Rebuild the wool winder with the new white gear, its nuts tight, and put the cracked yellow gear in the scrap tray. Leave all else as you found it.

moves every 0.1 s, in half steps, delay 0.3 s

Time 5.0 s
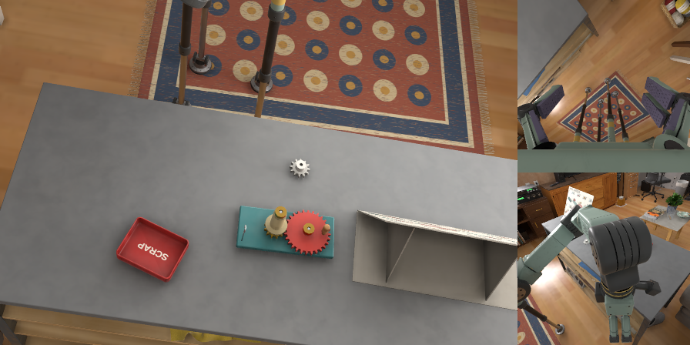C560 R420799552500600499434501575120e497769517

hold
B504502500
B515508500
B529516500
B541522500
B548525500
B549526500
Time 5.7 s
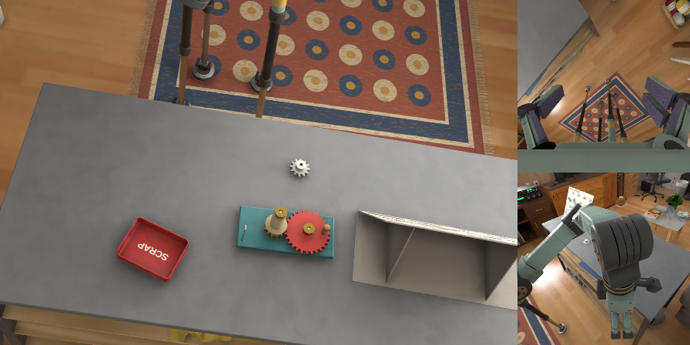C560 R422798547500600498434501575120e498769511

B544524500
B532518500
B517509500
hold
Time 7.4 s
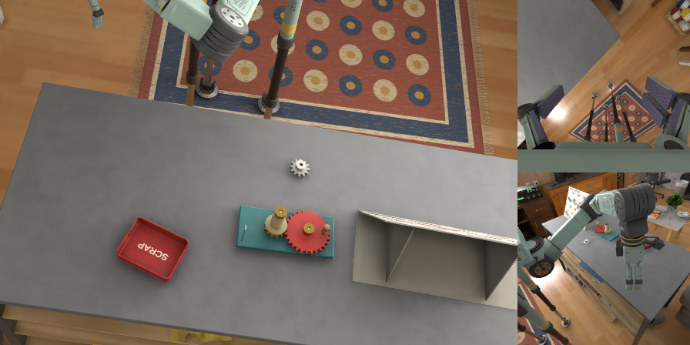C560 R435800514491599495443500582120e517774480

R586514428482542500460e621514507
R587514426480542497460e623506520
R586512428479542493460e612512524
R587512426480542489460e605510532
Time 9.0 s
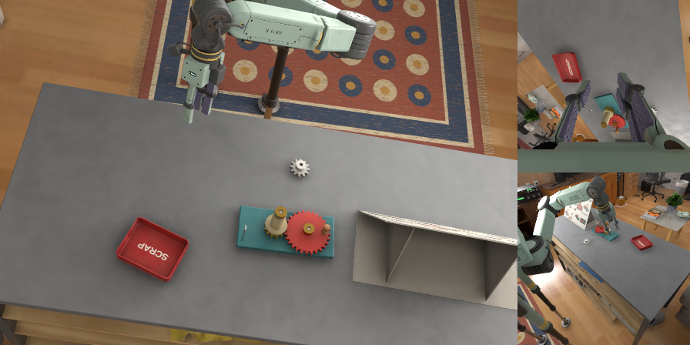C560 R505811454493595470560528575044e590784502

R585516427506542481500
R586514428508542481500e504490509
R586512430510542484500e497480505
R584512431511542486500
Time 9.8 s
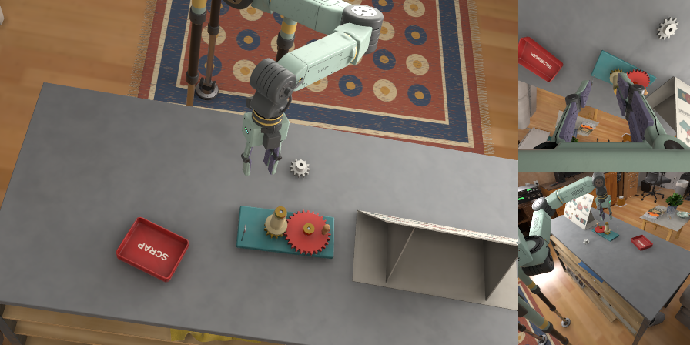C560 R541816425501598481596504527044e592786503

R521504478515514499500
R516504485514510501500e474488480
R515502489514508501500e473480484
R508500492510506500500e479484491
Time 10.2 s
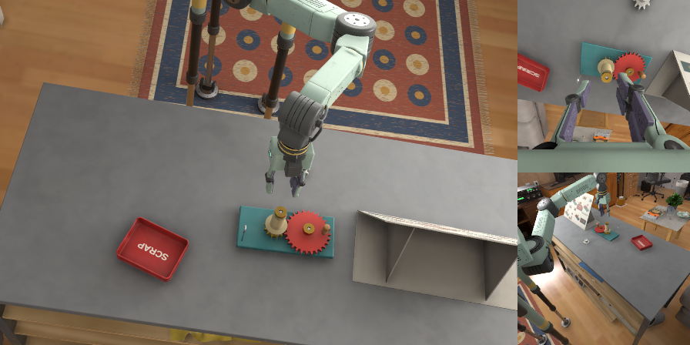C560 R552818416501600492600500508044e587786498

hold
R500500500500500500500
hold
R500500500
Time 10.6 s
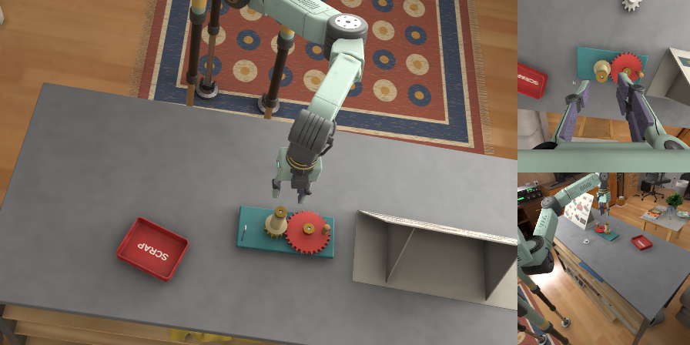C560 R554819414500600500600500503044e583784495

hold
R497514495500506500500
R496540491500518500500
R494566488500526500500
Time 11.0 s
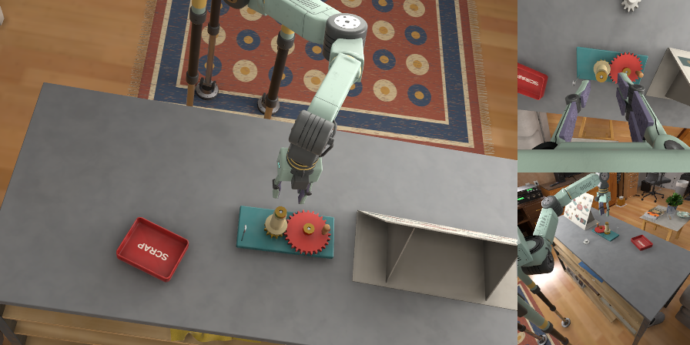C560 R554819414500600500600500503044e583784495

R495578487500528500500
R496570491500520500500
R499552496
R500532500498502500500
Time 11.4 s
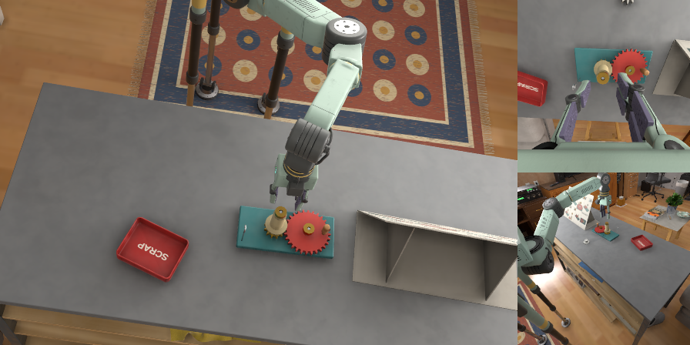C560 R553828412500600500599500490044e584790494

hold
R500502500
hold
R500500500500500500473
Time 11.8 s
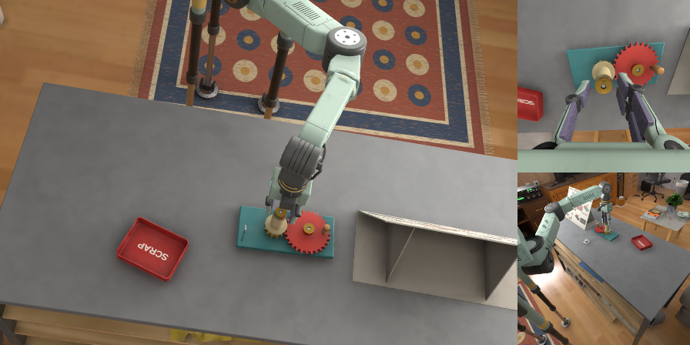C560 R553838411500600500599500483044e585794494

hold
hold
hold
hold
hold
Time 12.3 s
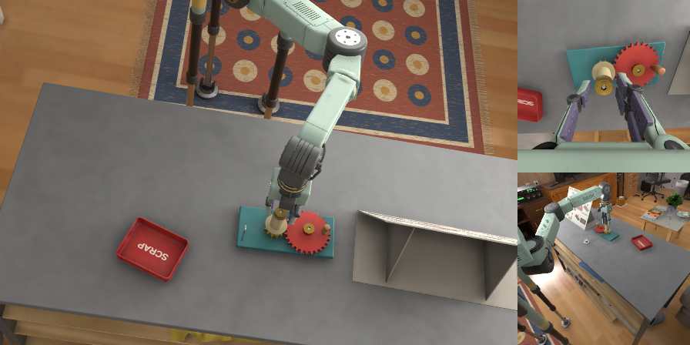C560 R553838411500600500599500483034e585794494

hold
hold
hold
hold
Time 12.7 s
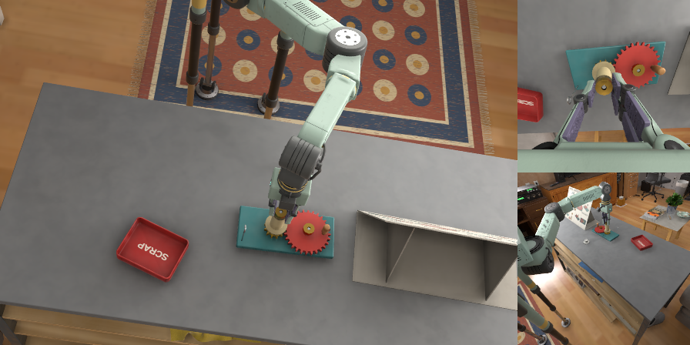C560 R553838411500600500599500483026e585794494

hold
hold
R500500500500452500500
R500500500500402500500
R500500498500380500500
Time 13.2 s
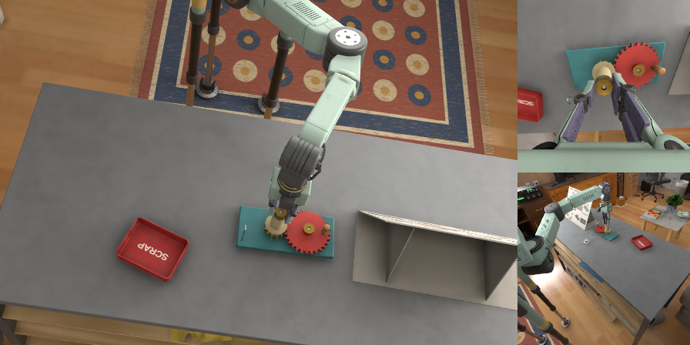C560 R553838411500600500599500483026e585794494

R500500498500376502500
R500500500500378502500
R500500500500380500500
R500500500498380500500
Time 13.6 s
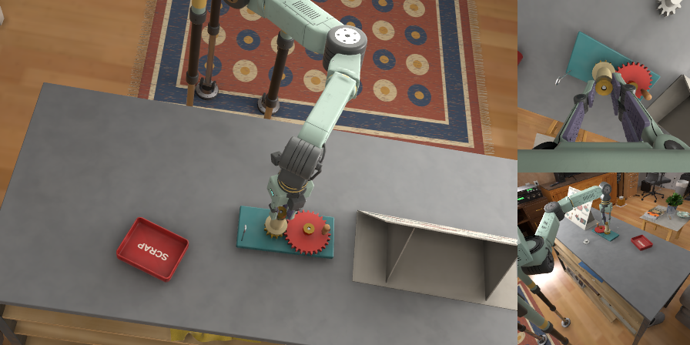C560 R553838411500600500583500556026e585792494

R498500500498378500500
R498500500500380500500
R498500500500378502500
R499500498498380500500
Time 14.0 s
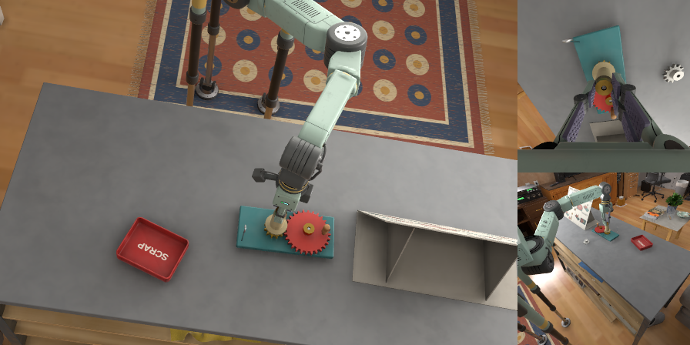C560 R553838411500600500510500599025e585790495

R499500498498380500500
R499500498498380500500
R499500498498380500500
R499500498498380500500
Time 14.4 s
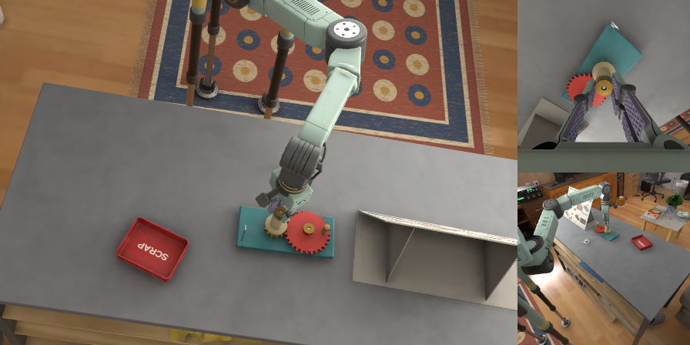C560 R553838412500600501430500571025e584787495

R499500498498380500500
R499500498498380500500
R499500498498378500500
R499500498498378500500
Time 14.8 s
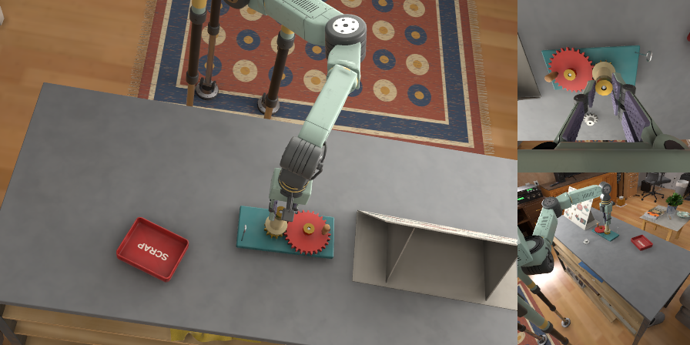C560 R553838412500600501400500492025e584785496

R498500498498378500500
R498500498500378500500
R498500498500380500500
R498500498500378500500e498498500
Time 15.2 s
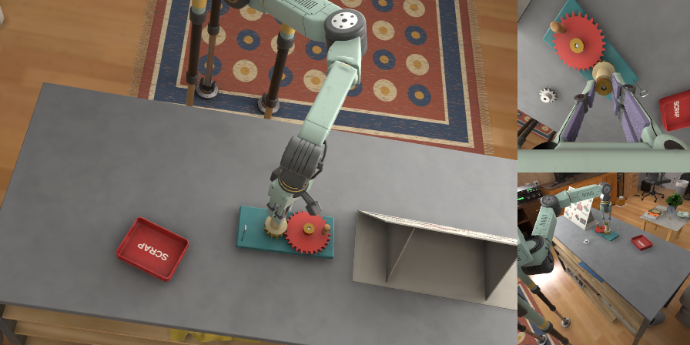C560 R553838412500600500443500418025e583781497

R500500498500382500500
R500500498500380500500
R500500498500384500500e494488501
R500500498500428500500
